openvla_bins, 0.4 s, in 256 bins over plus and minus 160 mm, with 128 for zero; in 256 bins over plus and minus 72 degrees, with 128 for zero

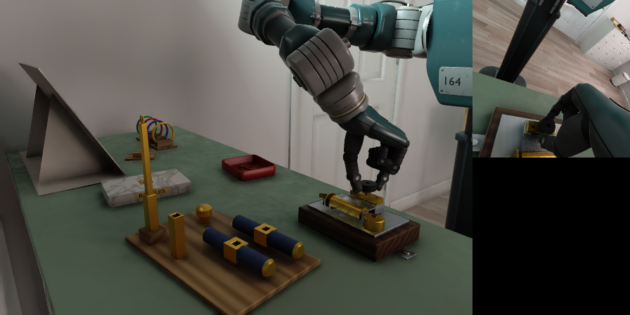R 217 43 611, 1 96 29, 97 -8 21, 12, tips 15 27 124, 16 64 125, 7 45 62, -10 43 56, -22 42 51. Base. Camera 1143, -2 -96 -29

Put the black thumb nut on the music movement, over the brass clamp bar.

126 128 128 129 201 150 0 128 128 128 128 128 128 128 128 128 128 128 128 128 128 128 128 128 128
